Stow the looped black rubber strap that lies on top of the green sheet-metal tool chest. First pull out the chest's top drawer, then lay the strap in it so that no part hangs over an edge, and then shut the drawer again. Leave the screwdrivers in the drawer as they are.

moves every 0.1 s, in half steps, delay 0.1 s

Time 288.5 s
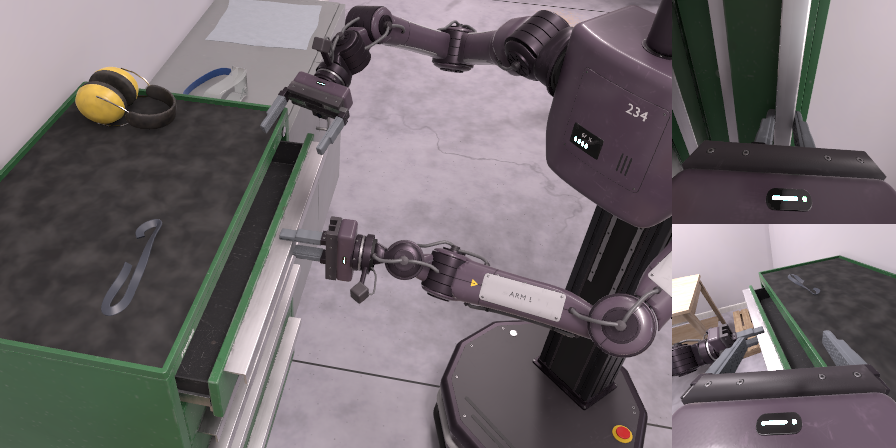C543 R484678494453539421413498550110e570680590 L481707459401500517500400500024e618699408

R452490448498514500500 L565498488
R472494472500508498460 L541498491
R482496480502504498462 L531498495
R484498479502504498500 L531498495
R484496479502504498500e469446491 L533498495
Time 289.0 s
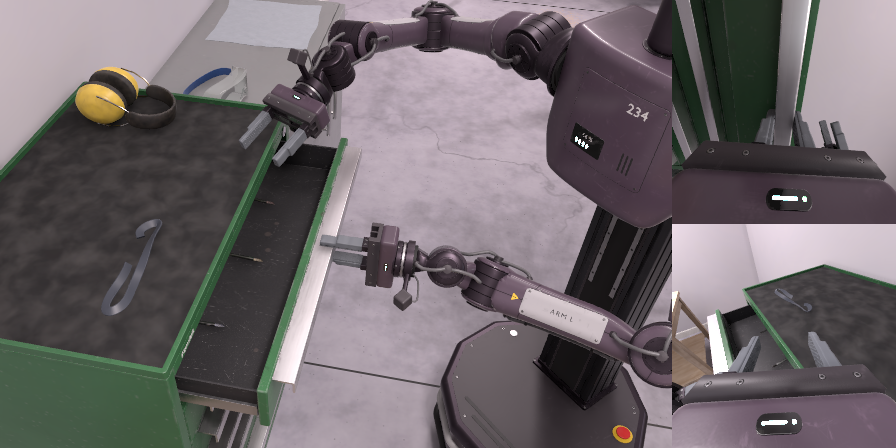C543 R470675479443536426421500561061e555665588 L499707456402500517500400500024e630702399

R483494483502504498500e473470488 L533498493
R481494484502504498500e472506475 L535498493
R474498476504504496500e462554451 L543498492e526496478
R469498463506504495500e453580422 L553498491
R468496453509502493500e450572409 L557498491
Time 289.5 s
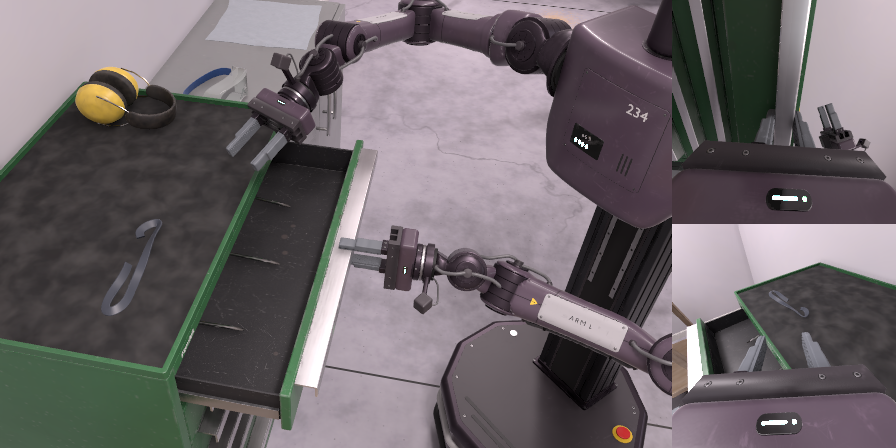C543 R463675473441540430424501565050e547663582 L508707454402500517500400500024e637702395

R460496448511502491500e443552391 L565498488
R445498439515502487500e435522370 L584498485
R436498430519502486500 L592498484
R434494428521502486500 L590498484
R439496435519502486500 L571498486
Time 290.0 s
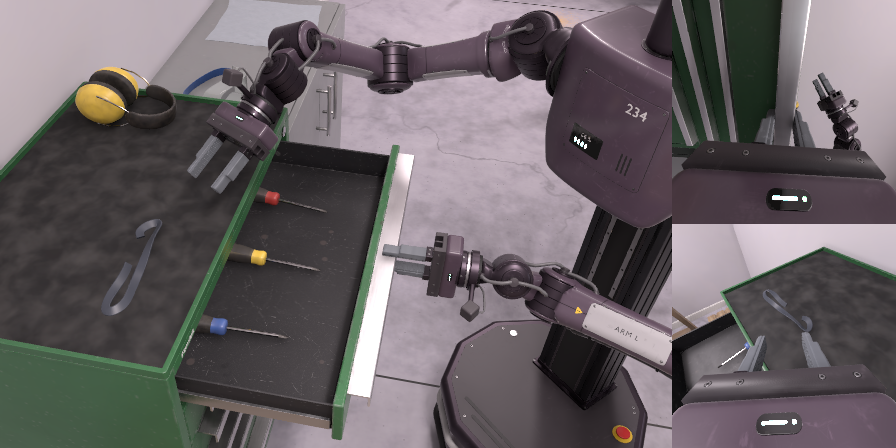C543 R448675457445555437425501566050e530672551 L528707450401500517500400500024e653701387

R445496443517502485500 L547498492
R454498456513502489500 L525498494
R468498471509502493500 L510498497
R481498486506502497500
R494496495
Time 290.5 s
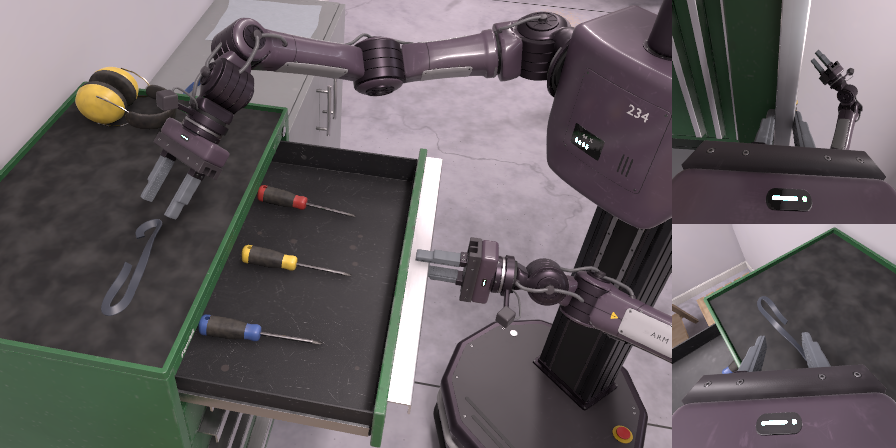C543 R434676442453570446425500566050e523653522 L540707448401500517500400500024e662699384

hold
hold
hold
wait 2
R506496499
R508496499
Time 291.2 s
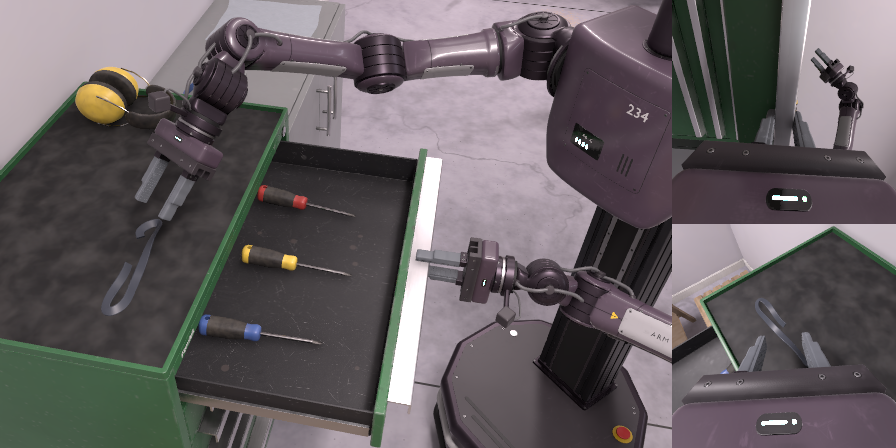C543 R433675441453571447425500567050e523651520 L540707448402500517500400500024e662699384

hold
hold
hold
R500508498500498500490
R494520495500496500500
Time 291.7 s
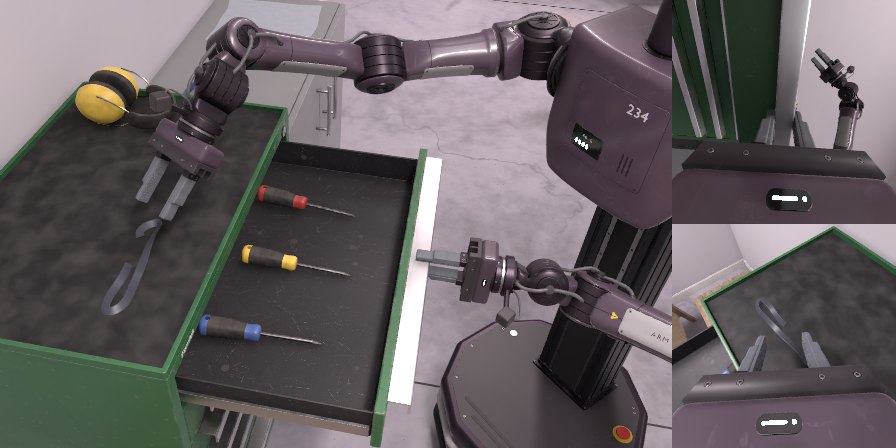C543 R433675441453570447425500566050e523652520 L540707448402500517500400500024e662699384

R487540493500492500500
R483554488500490500500
R485550489500492500500
R491536491500494502500
R497528494
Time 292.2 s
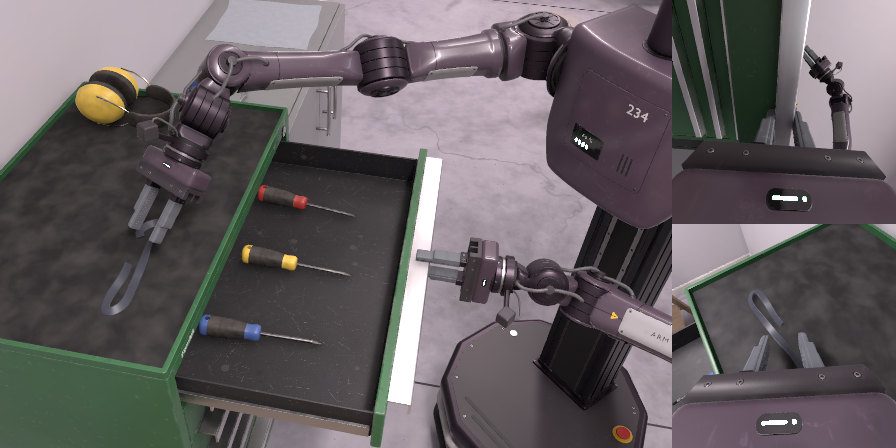C543 R428688439457571444421500561040e524649513 L540707448401500517500400500024e662699384

R499524494
R503522494500498500500
R506516495e506496482
R508510499e502510498
R506502503e502506500
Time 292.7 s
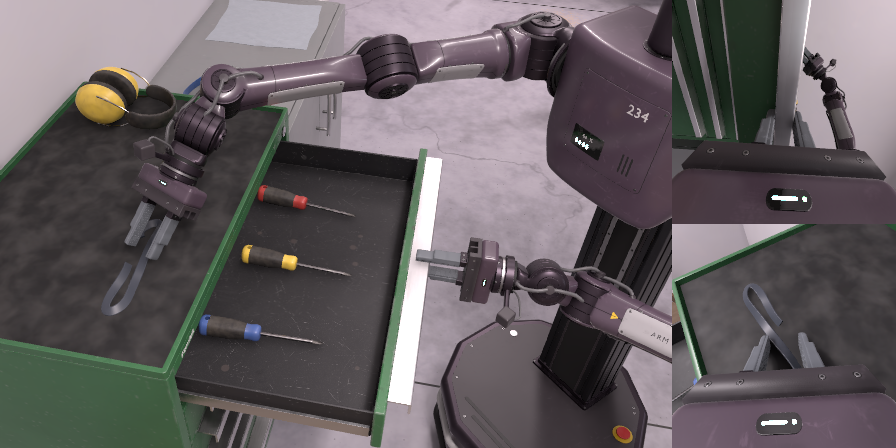C543 R426694437458570443420500559041e526645505 L540707448402500517500400500024e662699384

Re500506500
hold
hold
R508502503500502500460
hold
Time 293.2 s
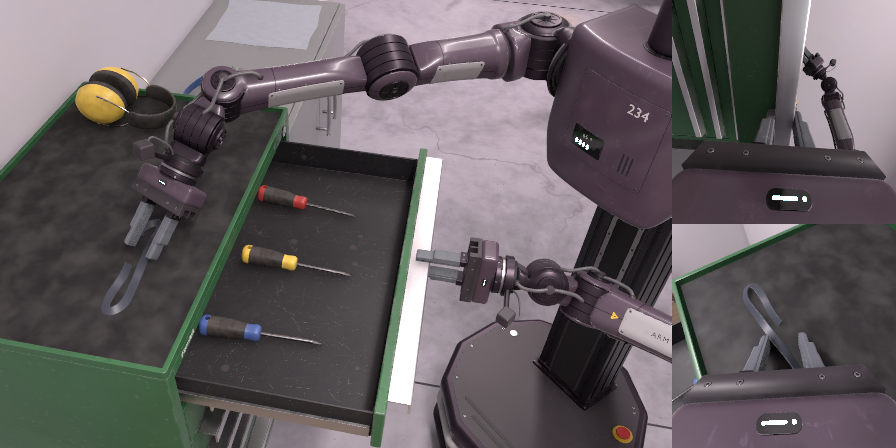C543 R426694437458570443419500559040e526645506 L540707448402500517500400500024e662699384

hold
hold
hold
hold
hold
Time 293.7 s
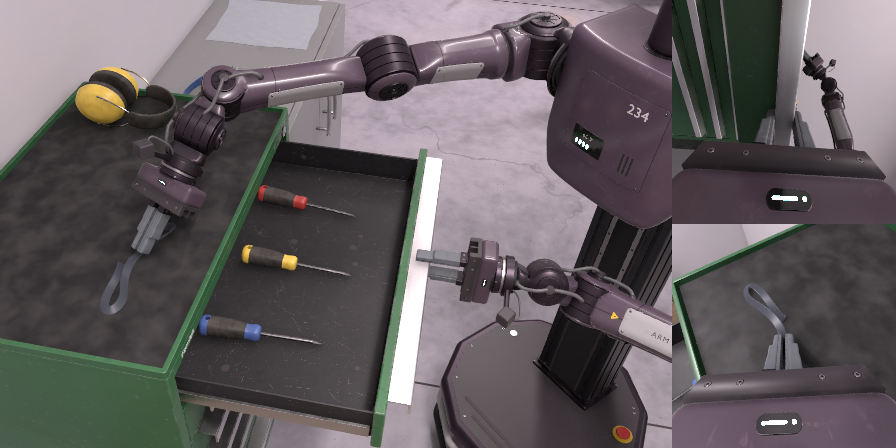C543 R426694437457570443420500560004e526646506 L540707448402500517500400500024e662699384

hold
R508500501
R510492505
R513482507
R519464516
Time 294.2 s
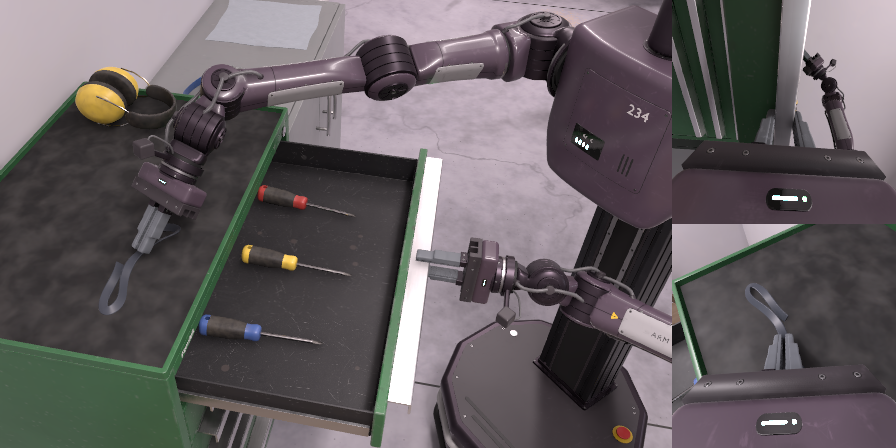C543 R426693437458571443420500560004e526646506 L540707448402500517500400500024e662699384

R524450520
R524444522
R522446520
R519460516
R513474509
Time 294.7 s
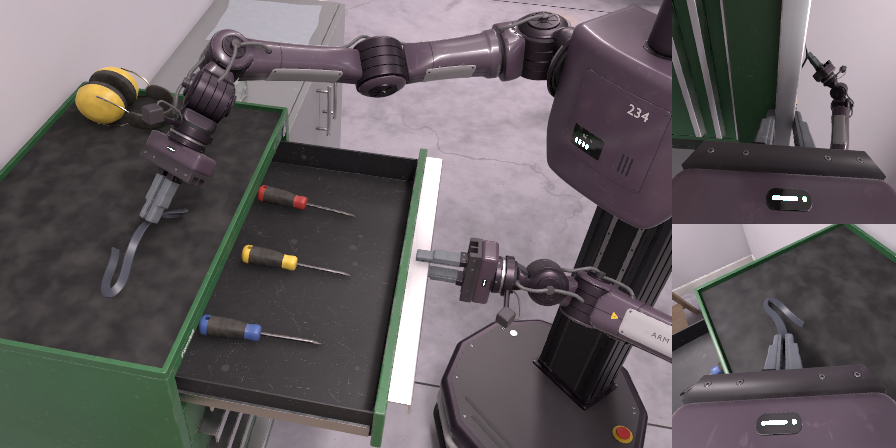C543 R431681443457570443420500560004e524652517 L540707448402500517500400500024e662699384

hold
hold
R504498498
hold
hold
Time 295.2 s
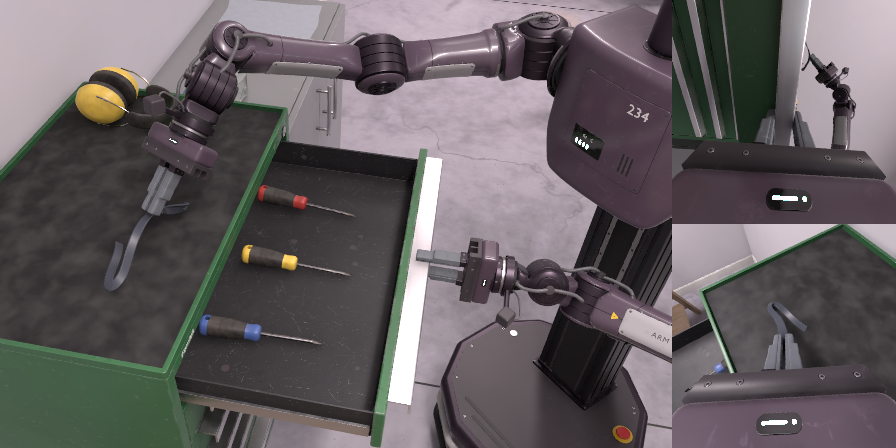C543 R431679443458570443420500560004e523651519 L540707448402500518500400500024e662699384

hold
hold
R514488499502498500500
R526474498502494500500
R543454496504490500500
R557440491506486499500
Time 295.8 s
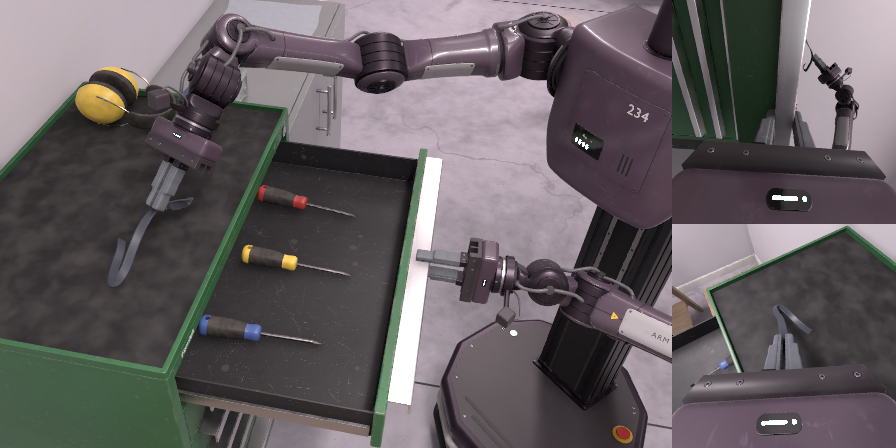C543 R434676443459571443419500558004e523651519 L540707448402500518500400500024e662699384

R573432488506480497500
R581432487506478499500
R567448488506482499500e502458504
R549472492506486499500e498450518
R541482495504488498500e500458522
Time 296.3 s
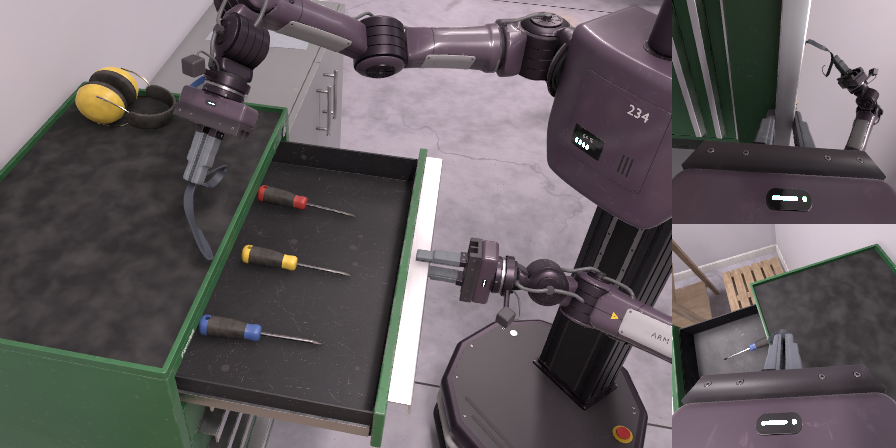C543 R452659440470575441410497543004e523643520 L540707448402500518500400500024e662699384

R541484495502488498500e501470516
R541484493504488498500e503472508
R561482487506484499500e505462516
R590482482508474497500e506456519
R608494481510468497500e506462519
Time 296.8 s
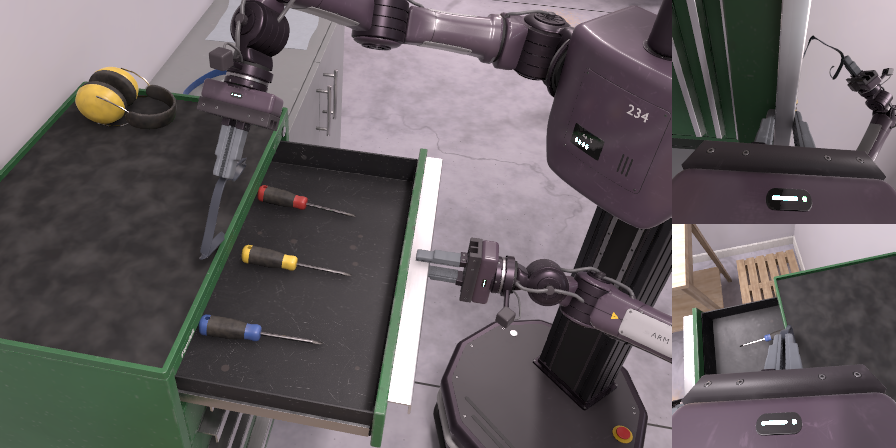C543 R466655438479578441405497530004e523634527 L540707448402500518500400500024e662699384

R612506480512466497500e507472513
R610520477512466497500e506478505
R608530477510468497500e504480502
R596548480510472497500e503486506
R582566485508474497500e503488506
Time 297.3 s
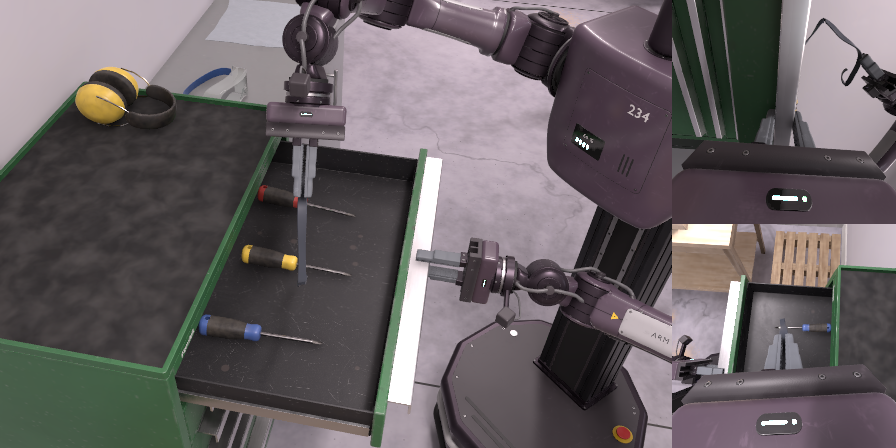C543 R495660432499584447400498499004e525626532 L540707448402500518500400500024e662699384

R561584489506480497500e499506508
R535594495502490498500
R516602499500496500500
R506604501
R502594502
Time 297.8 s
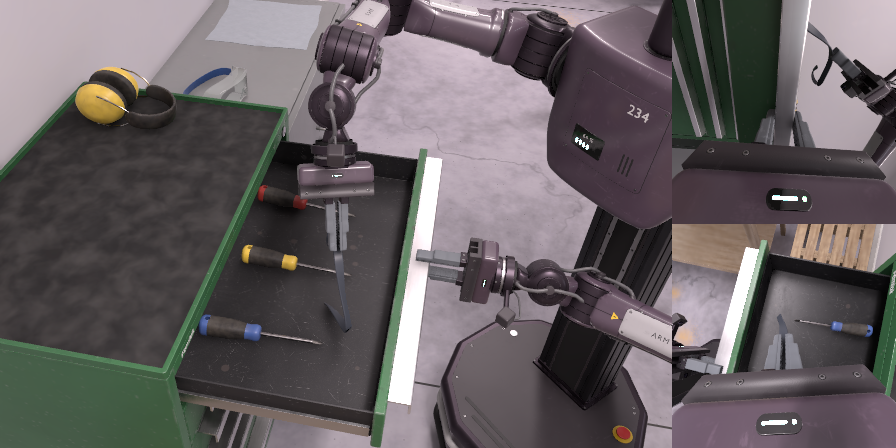C543 R506686430507587450401500486004e524631535 L540707448402500518500400500024e662699384

R501580506500500500500
R501568508
R501564510
R501562510
R501562512
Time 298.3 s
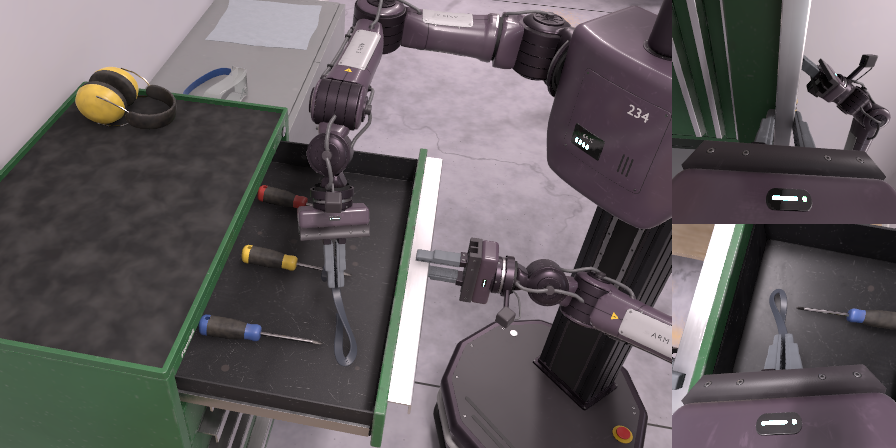C543 R506708432507587450401500486004e523641538 L540707448402500518500400500024e662699384

R499552510
R501536506
R502520504
R502508502
hold
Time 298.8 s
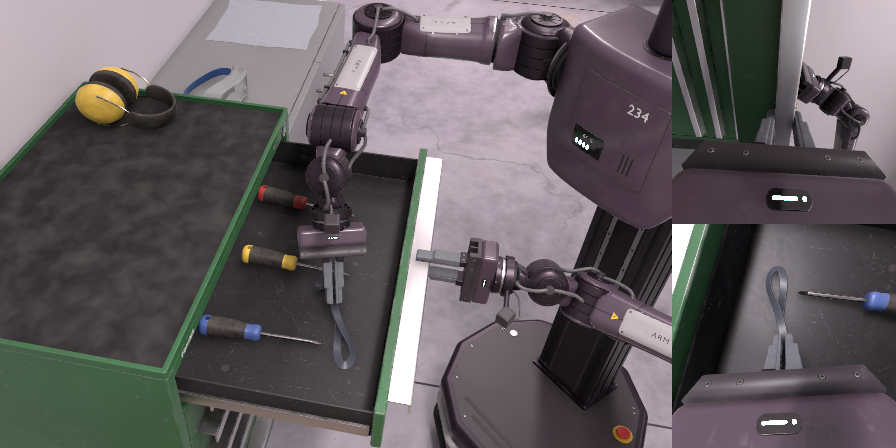C543 R505719434507586450401500486004e523646539 L540707448402500518500400500024e662699384

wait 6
R502498498500500500522
hold
R502498500
hold
hold
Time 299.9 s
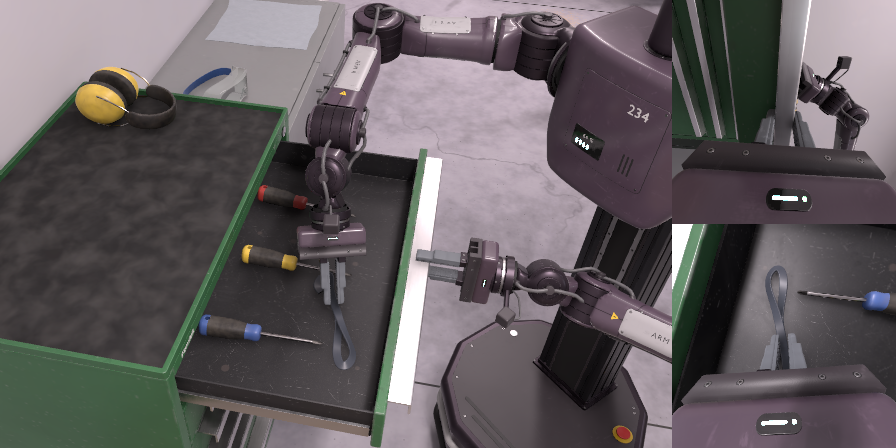C543 R505719434507587450401500486018e523646539 L540707448402500518500400500024e662699384

hold
R502496500500500500510
R502486500
R502472502
R502452504
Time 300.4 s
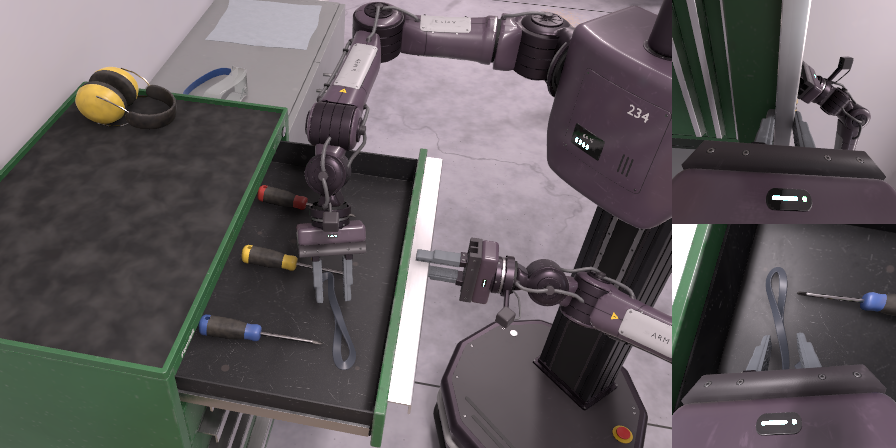C543 R505717434507586450401500486036e523646539 L540707448402500518500400500024e662699384

R501430506500500500534
R501414510e503458506
R501408516e505456512
R500404522
R500406526
